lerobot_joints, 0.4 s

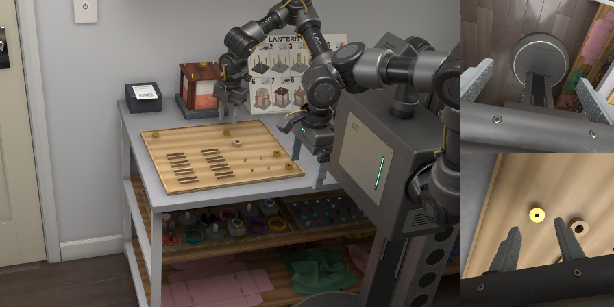R joints 3 121 -20 122 -60 18 -100, 306 -564 78, 0 0 -100, -66 75 0, 45. L joints 161 15 -122 117 -45 56 -165, 370 112 307, 0 0 -100, 0 -100 0, 110. Torso joints 570. Base. Camera 932 1040 982, -32 -79 -52, -94 33 8
{"right_j1.pos": 3.4, "right_j2.pos": 120.7, "right_j3.pos": -19.9, "right_j4.pos": 122.3, "right_j5.pos": -60.4, "right_j6.pos": 17.7, "right_j7.pos": -100.5, "right_grip.pos": 41, "left_j1.pos": 161.4, "left_j2.pos": 14.5, "left_j3.pos": -122.4, "left_j4.pos": 116.9, "left_j5.pos": -45.4, "left_j6.pos": 56.2, "left_j7.pos": -164.5, "left_grip.pos": 100, "t1.pos": 569.7, "forward.pos": 0.0, "left.pos": 0.0, "turn_left.pos": 0.0}

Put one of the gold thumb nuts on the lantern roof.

{"right_j1.pos": 0.9, "right_j2.pos": 117.5, "right_j3.pos": -20.5, "right_j4.pos": 122.2, "right_j5.pos": -59.4, "right_j6.pos": 13.5, "right_j7.pos": -100.5, "right_grip.pos": 41, "left_j1.pos": 161.4, "left_j2.pos": 14.5, "left_j3.pos": -122.4, "left_j4.pos": 116.9, "left_j5.pos": -45.4, "left_j6.pos": 56.3, "left_j7.pos": -164.5, "left_grip.pos": 100, "t1.pos": 569.7, "forward.pos": 0.2, "left.pos": 0.1, "turn_left.pos": 0.0}
